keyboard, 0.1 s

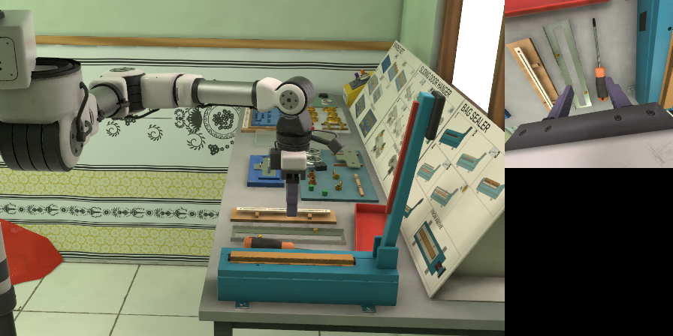R 85 503 1120, 1 100 0, -4 0 -100, 59. Base. Camera 1423, 0 36 93, 100 -1 0

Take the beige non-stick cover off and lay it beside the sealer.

> d3 s26 x5
